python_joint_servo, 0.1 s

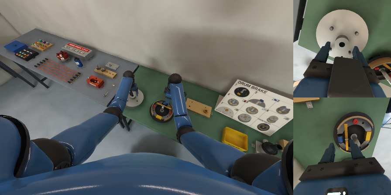R joints -9 21 88 0 -109 -63, 552 -136 1022, 0 0 -100, -95 31 0, 48. L joints -6 33 57 0 -90 8, 625 162 956, 0 0 -100, 3 -100 0, 74. Torso joints 836. Base. Camera 100 5 1747, 53 3 -85, 6 -100 0
right.servo_j([-0.165, 0.372, 1.537, 0.003, -1.908, -1.093])
right.gripper.move(0.048)
left.servo_j([-0.098, 0.582, 0.986, 0.000, -1.572, 0.131])
left.gripper.move(0.074)
torso.move(0.836)
base.move(0.000, 0.000, 0.000)

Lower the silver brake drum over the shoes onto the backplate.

right.servo_j([-0.061, 0.346, 1.549, 0.003, -1.896, -1.310])
left.servo_j([-0.098, 0.589, 0.961, 0.001, -1.549, 0.134])
